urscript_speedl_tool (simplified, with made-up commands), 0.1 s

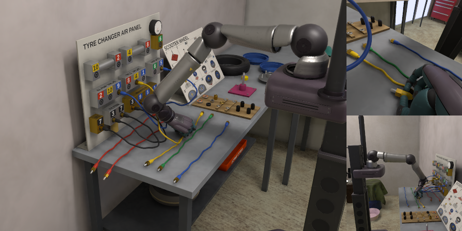R 52 816 1474, 6 88 46, 99 0 -14, 1, tips 18 37 106, 18 60 108, 6 44 63, -10 42 56, -22 41 51. Base. Camera 1616, 0 45 89, 100 -1 0

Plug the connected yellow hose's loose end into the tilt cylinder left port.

speedl(in_tool([0.002, 0.027, -0.108, 0.22, -0.20, 0.06]), a=5)
rq_move(255)
set_thumb([0.000, 0.000, 0.000])
set_index([0.000, 0.000, 0.000])
set_middle([0.000, 0.000, 0.000])
set_ring([0.000, 0.000, 0.000])
set_little([0.000, 0.000, 0.000])
set_base([0.000, 0.000, 0.00])
